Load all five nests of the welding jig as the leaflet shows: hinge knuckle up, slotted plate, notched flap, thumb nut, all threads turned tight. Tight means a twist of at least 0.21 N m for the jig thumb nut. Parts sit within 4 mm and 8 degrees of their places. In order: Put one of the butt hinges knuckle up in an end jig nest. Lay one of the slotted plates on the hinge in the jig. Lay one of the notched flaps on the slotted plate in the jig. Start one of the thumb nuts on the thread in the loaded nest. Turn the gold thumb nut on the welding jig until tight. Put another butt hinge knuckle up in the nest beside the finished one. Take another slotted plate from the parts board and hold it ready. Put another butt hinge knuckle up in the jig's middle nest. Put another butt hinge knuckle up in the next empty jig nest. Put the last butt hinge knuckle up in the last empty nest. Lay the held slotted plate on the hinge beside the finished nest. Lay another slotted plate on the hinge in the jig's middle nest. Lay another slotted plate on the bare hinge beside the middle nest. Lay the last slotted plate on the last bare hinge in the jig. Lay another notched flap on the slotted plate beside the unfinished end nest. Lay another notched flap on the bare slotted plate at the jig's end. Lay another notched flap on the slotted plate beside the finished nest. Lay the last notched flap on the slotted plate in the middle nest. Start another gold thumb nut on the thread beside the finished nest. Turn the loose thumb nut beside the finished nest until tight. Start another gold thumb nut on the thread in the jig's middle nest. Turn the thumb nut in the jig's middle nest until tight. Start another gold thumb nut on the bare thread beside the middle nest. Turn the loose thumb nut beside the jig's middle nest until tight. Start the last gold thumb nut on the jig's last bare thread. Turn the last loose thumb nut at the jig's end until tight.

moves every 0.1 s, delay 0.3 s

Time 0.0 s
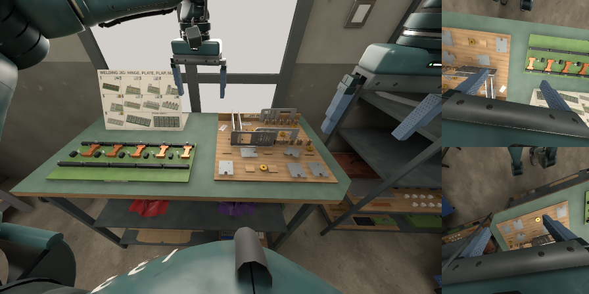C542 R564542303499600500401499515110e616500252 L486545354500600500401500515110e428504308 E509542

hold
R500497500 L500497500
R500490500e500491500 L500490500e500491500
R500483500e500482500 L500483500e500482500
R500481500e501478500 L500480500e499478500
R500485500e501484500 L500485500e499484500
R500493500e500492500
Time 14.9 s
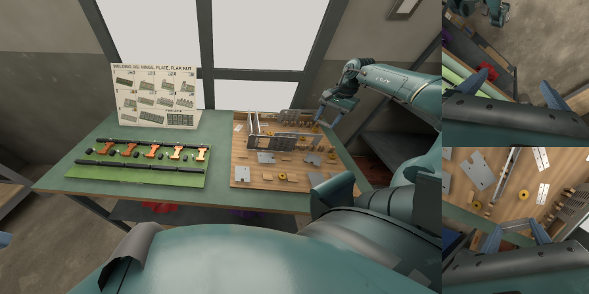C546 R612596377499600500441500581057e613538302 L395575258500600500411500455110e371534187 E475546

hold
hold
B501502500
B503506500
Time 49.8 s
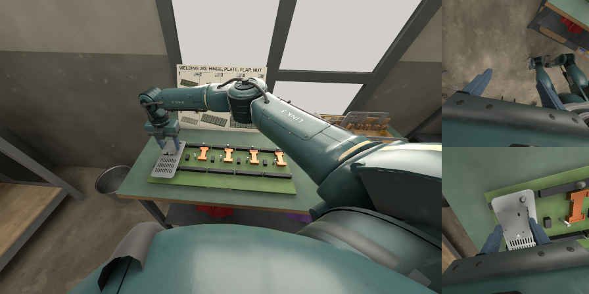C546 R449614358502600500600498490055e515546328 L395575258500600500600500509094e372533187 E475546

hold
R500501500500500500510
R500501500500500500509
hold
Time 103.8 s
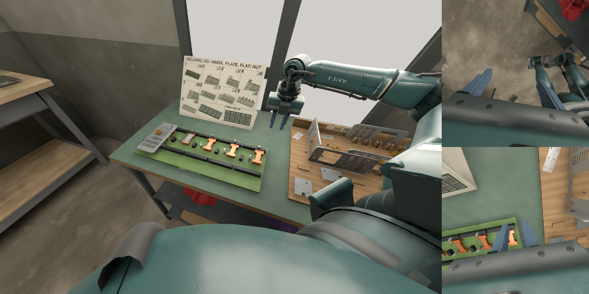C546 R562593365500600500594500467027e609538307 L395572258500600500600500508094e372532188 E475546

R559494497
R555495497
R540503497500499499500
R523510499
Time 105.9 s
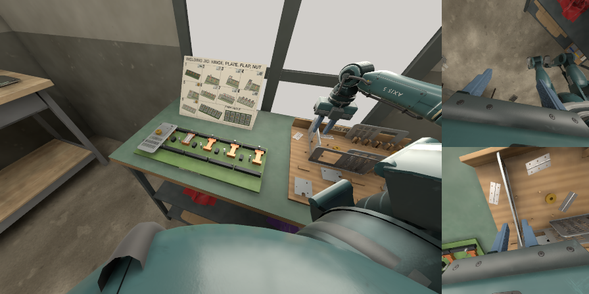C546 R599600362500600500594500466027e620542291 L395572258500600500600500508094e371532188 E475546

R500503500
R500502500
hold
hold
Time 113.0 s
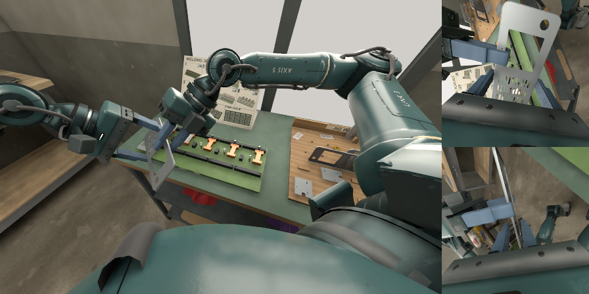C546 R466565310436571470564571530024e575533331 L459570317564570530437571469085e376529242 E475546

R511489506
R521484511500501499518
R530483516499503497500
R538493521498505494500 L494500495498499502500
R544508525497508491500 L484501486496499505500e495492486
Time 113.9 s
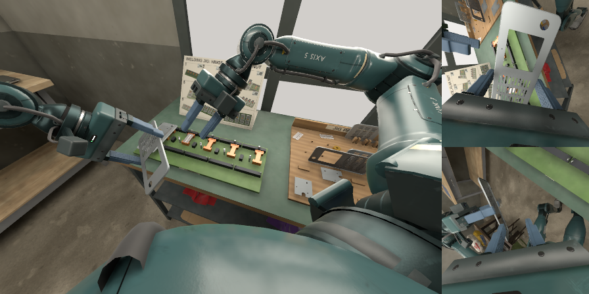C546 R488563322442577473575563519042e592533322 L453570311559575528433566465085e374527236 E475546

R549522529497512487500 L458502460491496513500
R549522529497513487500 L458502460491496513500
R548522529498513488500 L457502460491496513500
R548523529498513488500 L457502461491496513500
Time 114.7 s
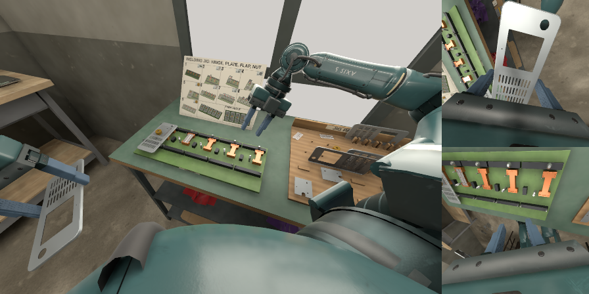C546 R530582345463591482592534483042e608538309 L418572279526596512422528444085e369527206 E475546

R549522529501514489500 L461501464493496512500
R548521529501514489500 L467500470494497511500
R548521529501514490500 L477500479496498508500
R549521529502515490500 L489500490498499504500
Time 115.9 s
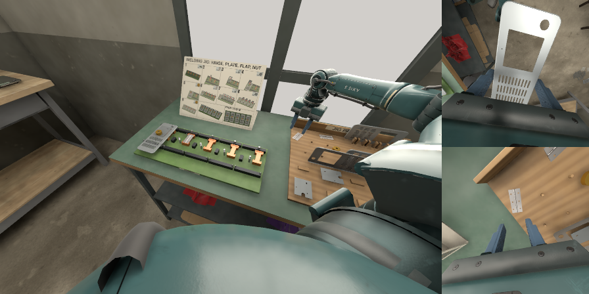C546 R590609378498600499571501430042e609542308 L395573258500600500424500436085e371535188 E475546

hold
hold
hold
R501508502
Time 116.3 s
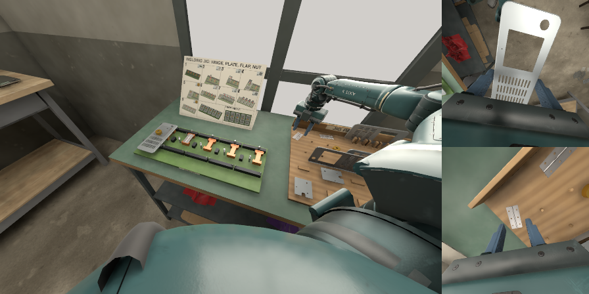C546 R593613380500600500569500428042e608542309 L395573258500600500424500436085e371535188 E475546

R502515503501501499500
R502517503
R501512501500500500500
R500507500
R500504500
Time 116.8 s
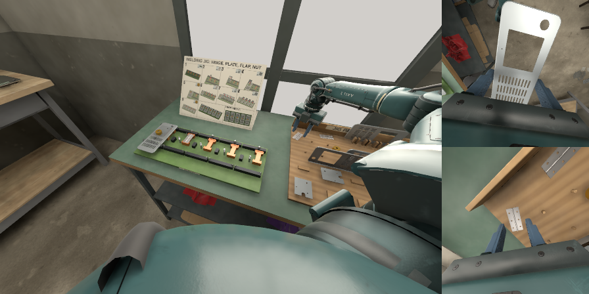C546 R593617381500600500569500427042e607543310 L395573258500600500424500436085e371535188 E475546

R499503500
hold
R500501500500500500478
hold
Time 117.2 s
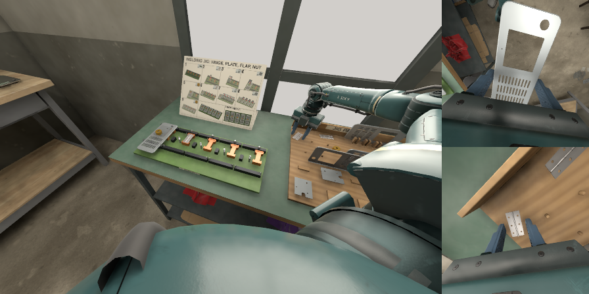C546 R594620381500600500569500427042e606544311 L395573258500600500424500436085e371535188 E475546

hold
hold
hold
hold
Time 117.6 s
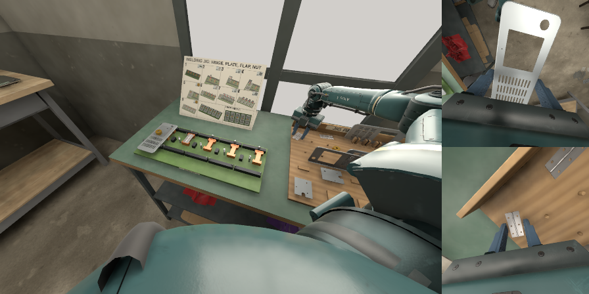C546 R594620381500600500569500427027e606544311 L395573258500600500424500436085e371535188 E475546

R499501500500500500493
R499501500500500500504
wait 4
R500489500
R497478500
R483473498500498500500
R466478494499495499500
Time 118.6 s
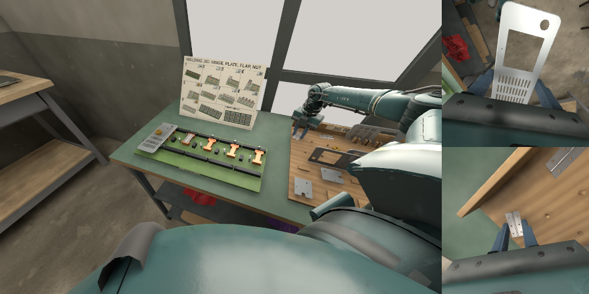C546 R594620381501600500569500427026e607544311 L395573258500600500424500436085e371535188 E475546

R453486492499494499500
R447493491499493499500
R445497491498493500500e486497515
R444497491498493500500e483496518
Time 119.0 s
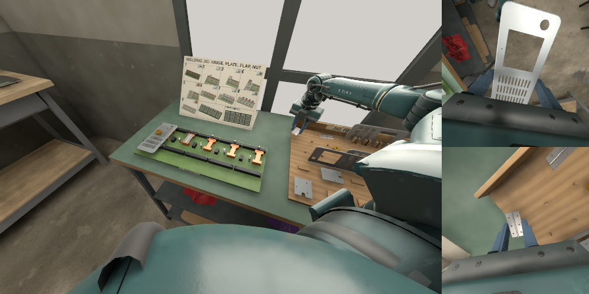C546 R584610380501600500572499431026e606542311 L395573258500600500424500436085e371535188 E475546

R444497490498493500500e480497518
R445497490499493499500e478498518
R445497491499493500500e474496518
R445497491498492500500e471496520
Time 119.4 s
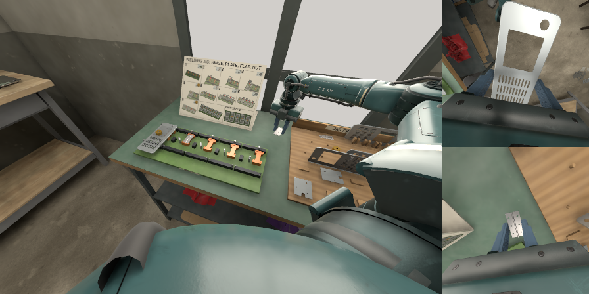C546 R561609376502600498579497438026e599541318 L395573258500600500424500436085e371535188 E475546

R444497490498492500500e468499520
R444497490498493499500 L500499500
R445498490498493499500
R445497491499493500500
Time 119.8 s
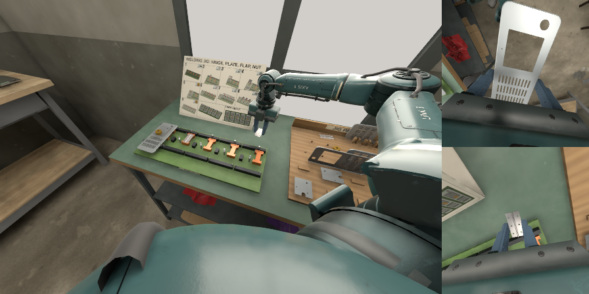C546 R538607373503600496585495447026e587539326 L395572258500600500424500436085e371535188 E475546

R445497491499493500500
R445497491499493500500
R446497491498493500500
R449498491498493500500
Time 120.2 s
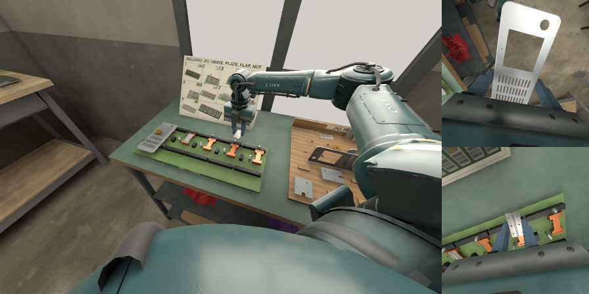C546 R514605369505600494590493456026e571539333 L395572258500600500424500436085e371534188 E475546

R463505493499495500500
R480512496
R493510499500499501500
hold
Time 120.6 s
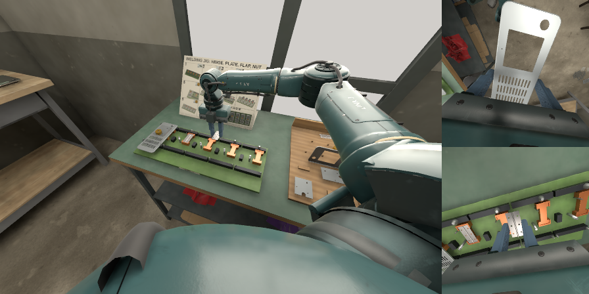C546 R493604366507599492594491466026e553540336 L395572258500600500424500436085e371534188 E475546

hold
hold
hold
hold
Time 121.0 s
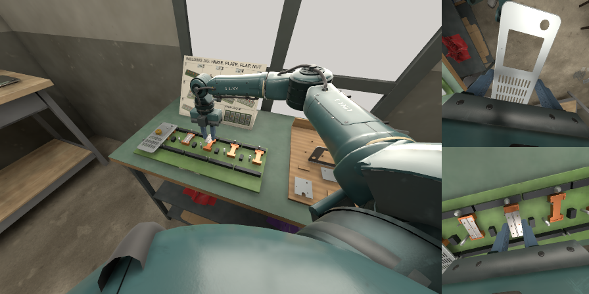C546 R489607365506600492594492467026e552542336 L395572258500600500424500436085e371534188 E475546

R501500500
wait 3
R500507500501501499500
R499514500
R499516499501501499500
R500511499
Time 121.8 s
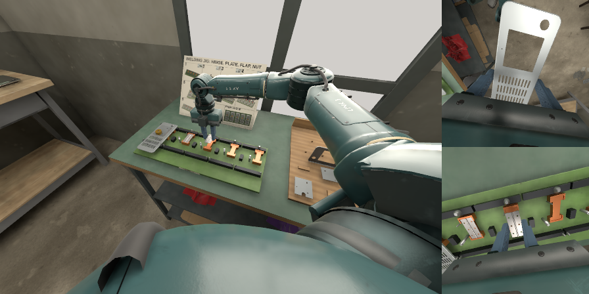C546 R490608365506600493594491467026e552542336 L395572258500600500424500436085e371534188 E475546

R501507499
R501504500
R500503500
hold
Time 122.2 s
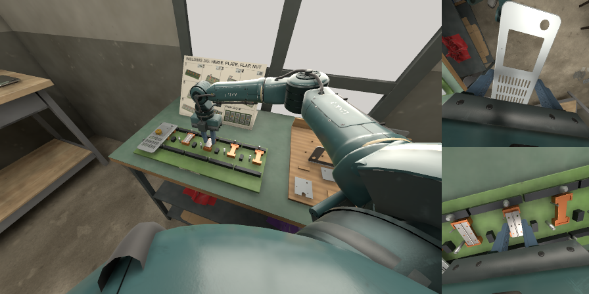C546 R490613365507600494594491466026e551544336 L395572258500600500424500436085e371535188 E475546

R499501502
R499500503
hold
R500500501502500502500
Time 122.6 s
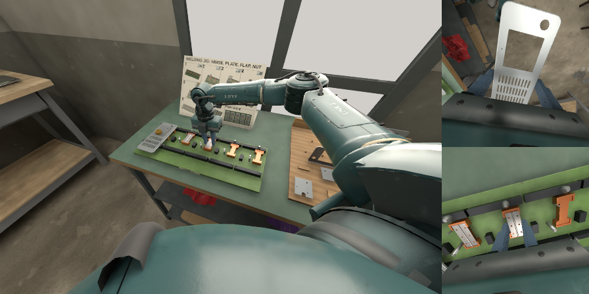C546 R489614365507600494594491466026e550545336 L395572258500600500424500436085e371535188 E475546

R500501501505500504500e510495500
R500502500506500505500
R501502500505500504500
R501502500502500502510
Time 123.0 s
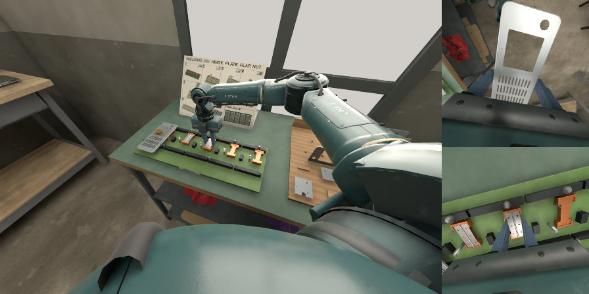C546 R489615365505600496594494465026e552544336 L395572258500600500424500436085e371535188 E475546

R500501500501500501508
hold
hold
hold
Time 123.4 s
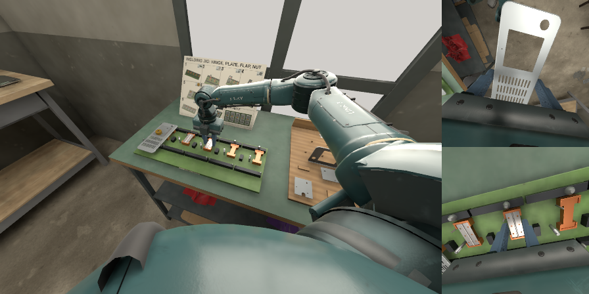C546 R489615366501600501594500465034e555544336 L395573258500600500424500436085e371535188 E475546

hold
R500487500
R503475501500500500539
R518471503
R536478504500499499500
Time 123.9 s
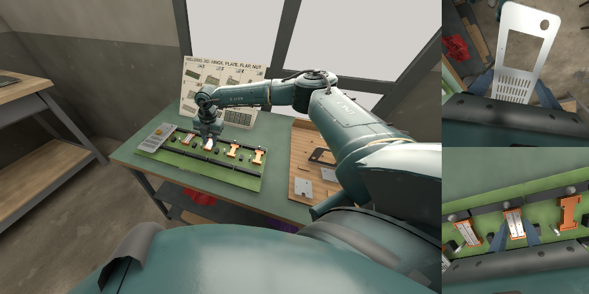C546 R489614365501600501594500465034e556543336 L395572258500600500424500436085e371535188 E475546

R551488506500498500500
R557497507499498500500
R560502508499498500500
R560502507
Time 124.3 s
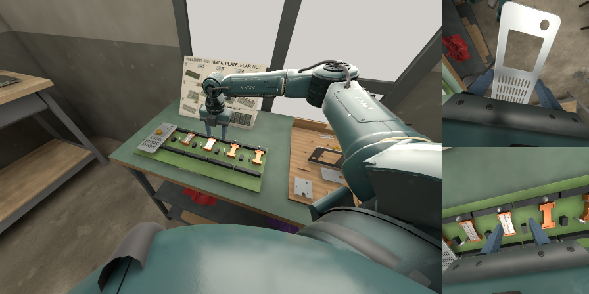C546 R502605367501600502594500467063e568539334 L395573258500600500424500436085e371535188 E475546

R560502507500498499500
R560501507500498499500
R560502507500498500500
R560502508500498500500e532499476
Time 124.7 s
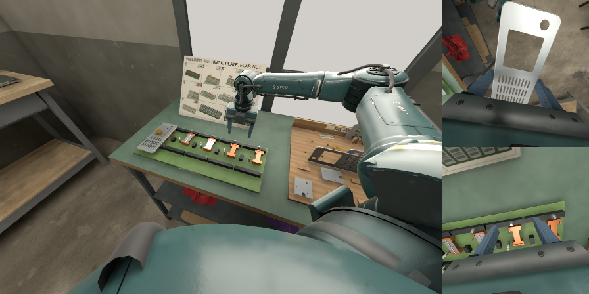C546 R527605369501600501595500469073e587540326 L395572258500600500424500436085e371535188 E475546

R560502508
R560501508500498499500
R560502507
R560502507500498500500
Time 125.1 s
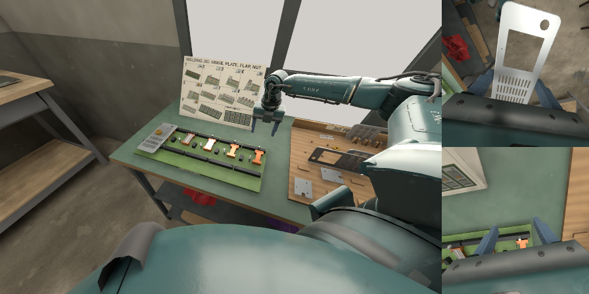C546 R553607372500600501596500472073e601540316 L395573258500600500424500436085e371535188 E475546

R560502507
R560502507500498500500
R560502508500498499500
R561502508500498499500
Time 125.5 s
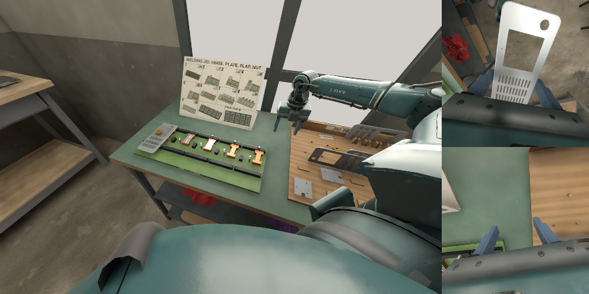C546 R578607375500600501597500474073e609541308 L395573258500600500424500436085e371535188 E475546

R560502507
R560502507500498500500
R560502507
R556503507500498499500
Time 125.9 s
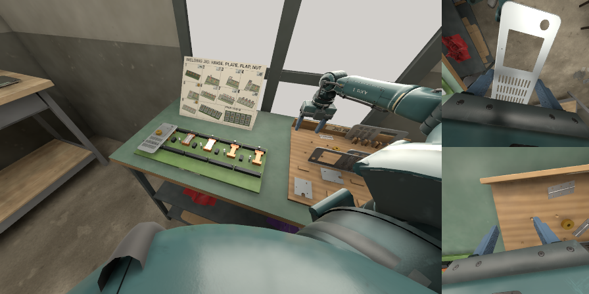C546 R603608377500600500597500477073e612542304 L395573258500600500424500436085e371535188 E475546

R540509505
R522514503500499499500
R509511502
hold
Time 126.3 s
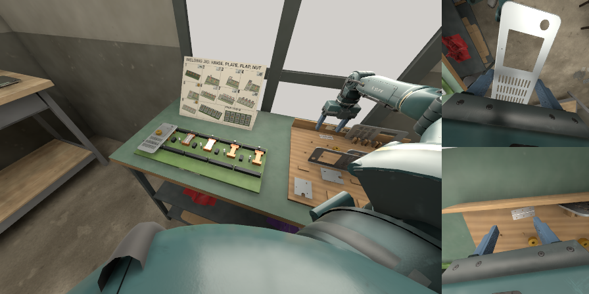C546 R625610379500600500598500479073e609543307 L395573258500600500424500436085e371535188 E475546

R500500500
hold
R500501500
R499510499
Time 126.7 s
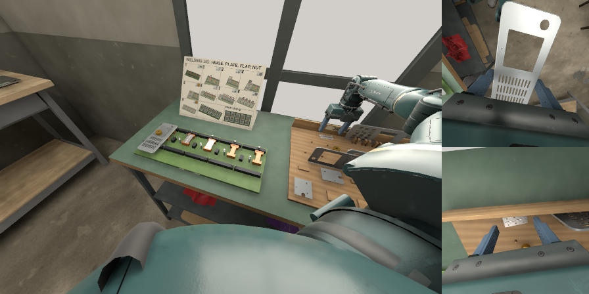C546 R628613380500600500598500480073e608544309 L395573258500600500424500436085e371535188 E475546

R498518498499501501500
R499517498
R499512499
R500507500
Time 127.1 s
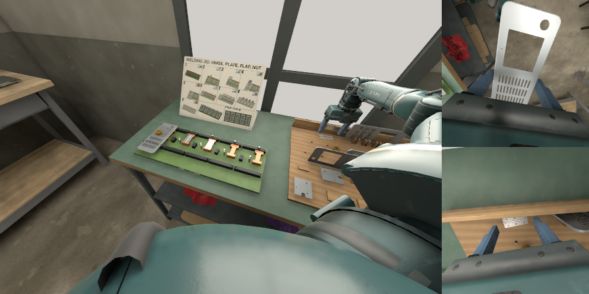C546 R627616380500600500598500479073e608545309 L395573258500600500424500436085e371535188 E475546

R500505500
hold
R500502500
R500501500500500500478
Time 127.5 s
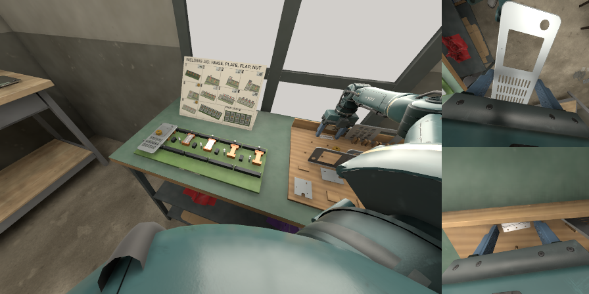C546 R627620379499600500598500479073e607547310 L395573258500600500424500436085e371535188 E475546

hold
hold
hold
hold
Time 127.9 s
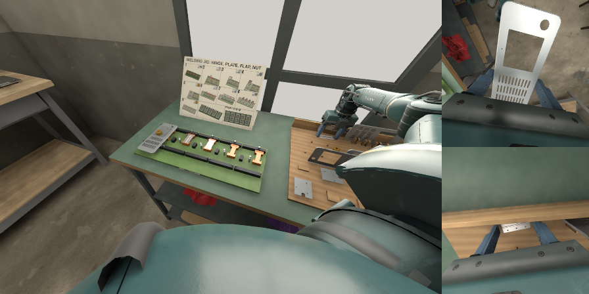C546 R627620379500600500598500479060e607547310 L395573258500600500424500436085e371535188 E475546

hold
R500502500500500500493
R500502500500500500504
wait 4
R500488500
R496476500500498500500
R480472496500493500500
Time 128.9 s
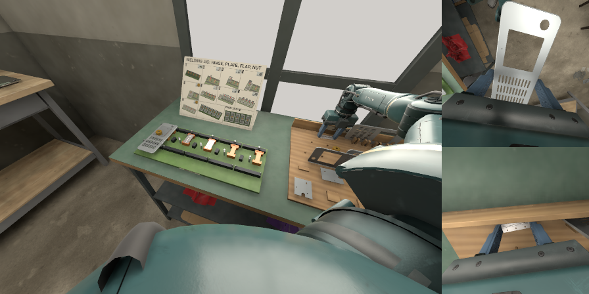C546 R627620379500600500598500479057e607547310 L395573258500600500424500436085e371535188 E475546

R461478491500486500500
R448487489500481500500
R442494488500479501500
R440497487500478501500
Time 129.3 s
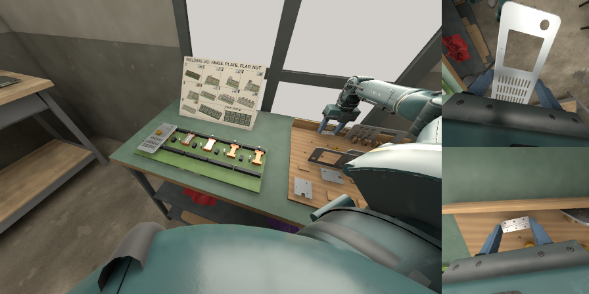C546 R619611378500600500599500489057e611543305 L395573258500600500424500436085e371535188 E475546

R440498486500478501500
R440498486500478500500
R440498487499478500500
R440498487499478501500
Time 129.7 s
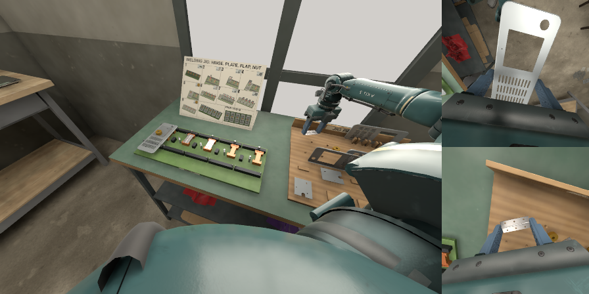C546 R595609373500600500598500520057e614542302 L395573258500600500424500436085e371535188 E475546

R440498487500479501500
R440497487500479501500e486498519
R440497487500478500500e482497522
R441497487500478500500
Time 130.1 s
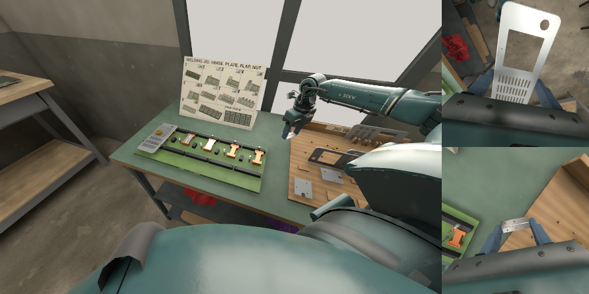C546 R570608368500600500587500550057e610543306 L395573258500600500424500436085e371535188 E475546

R441498487500479500500
R441497487500479500500
R441498487500478500500
R441498487500478501500
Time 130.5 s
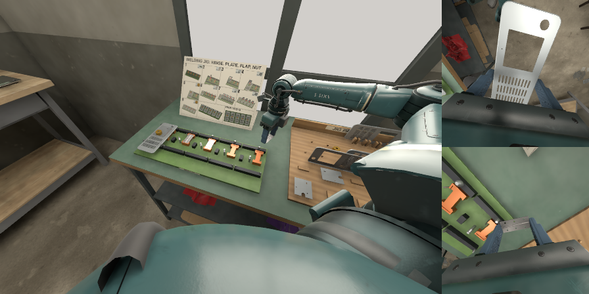C546 R545606363500600501567499574057e602543316 L395573258500600500424500436085e371535188 E475546

R445499488499480501500e464497523
R460505491499486500500e472499516
R477511495500492500500
R491510497
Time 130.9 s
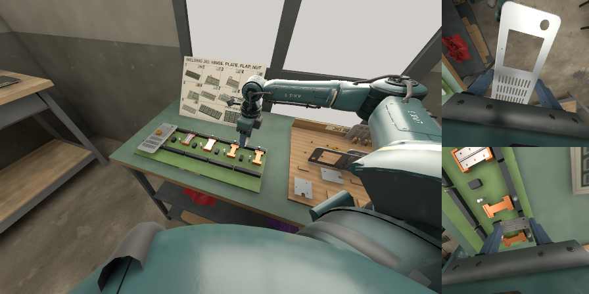C546 R520606358500600500541500591057e587543326 L395573258500600500424500436085e371535188 E475546

R498504499500499501500
R500500500
hold
R500501500
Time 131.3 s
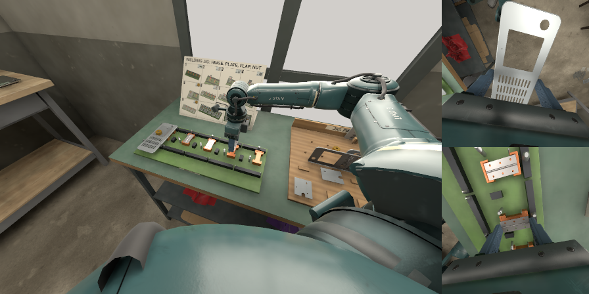C546 R514609356500600500534500594057e582544329 L395573258500600500424500436085e371535188 E475546

R501505499
R501509498501500500500
R501511499
R500510500
R500508500
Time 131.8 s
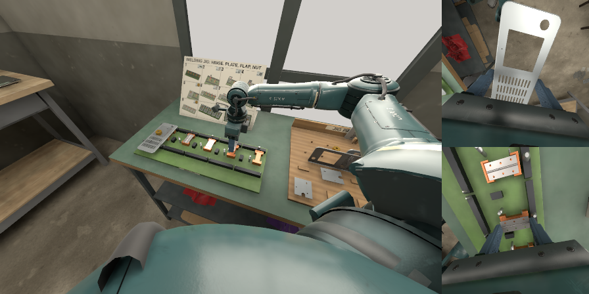C546 R514610356500600500534500594057e583545328 L395573258500600500424500436085e371535188 E475546

R500506500
R500504500
R500503500
hold
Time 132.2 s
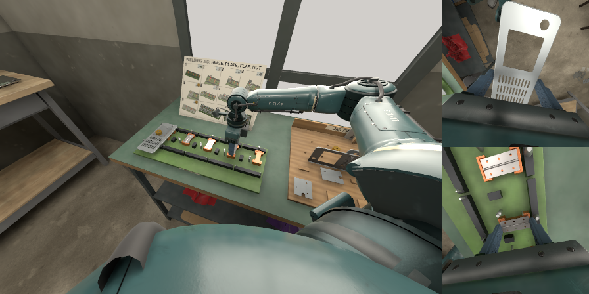C546 R515614356500600501534499594057e583546328 L395573258500600500424500436085e371535188 E475546

R500502500500500500510
R500501500500500500506
hold
hold
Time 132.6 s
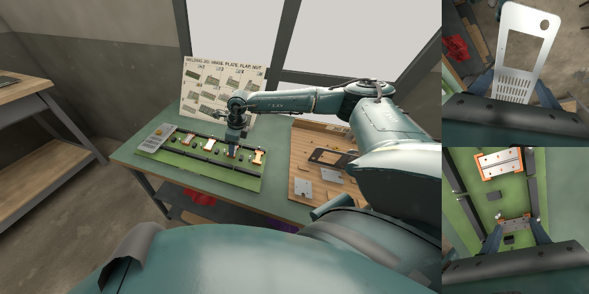C546 R515615356500600501534499594057e582546328 L395573258500600500424500436085e371535188 E475546

hold
hold
R501488502
R502474502500500499472
R507460502
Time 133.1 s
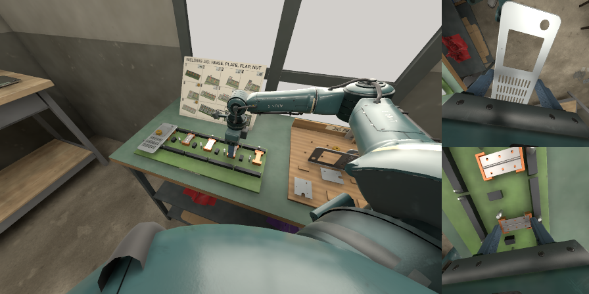C546 R514615356500600500534500594062e582546329 L395573258500600500424500436085e371535188 E475546

R516458500501499500500
R533467499501493500500
R548480498500488499500
R557491498499486499500
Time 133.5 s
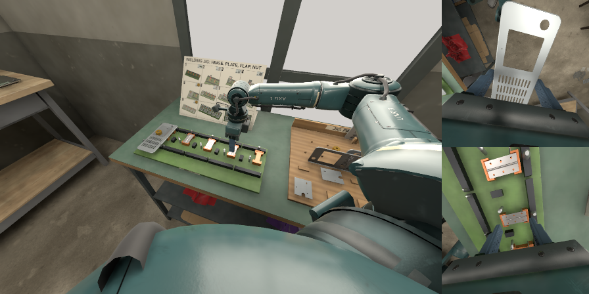C546 R516604356500600500534500594048e586542327 L395573258500600500424500436085e371535188 E475546

R559496498500486500500
R559499498500486500500
R559499498500487499500
R559498498500487499500
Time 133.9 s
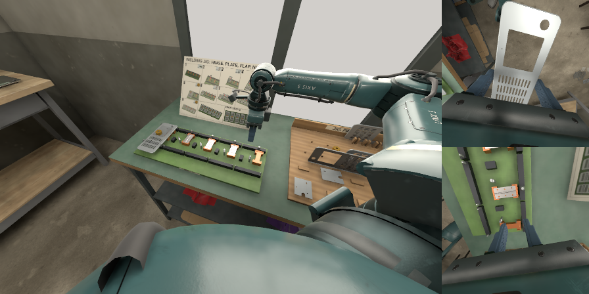C546 R536596355500600501518499598034e603541315 L395573258500600500424500436085e371535188 E475546

R560498498500487499500
R560499498500486499500
R559499498499486499500
R559498498499487499500
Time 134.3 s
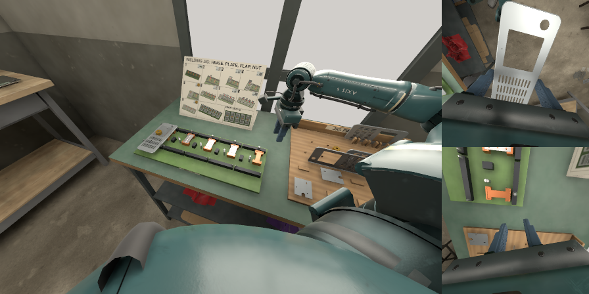C546 R561595353500600501499499600034e616541299 L395573258500600500424500436085e371535188 E475546

R559498498500487499500e512503471 Le499500500
R559499498500486499500
R559499498500486499500
R560499498500487499500
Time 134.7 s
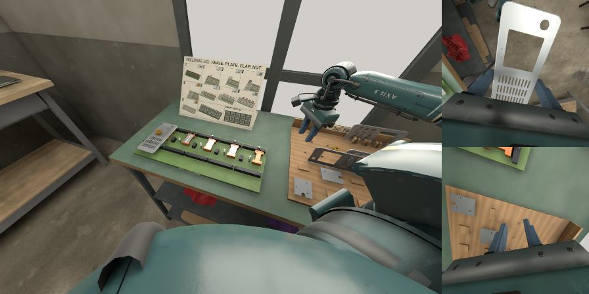C546 R586595352500600500480500598034e622541285 L395573258500600500424500436085e371535188 E475546

R560499498500487499500
R559500498500486499500e502501490
R557504498500485499500e501503494
R550513498500487499500e501502498
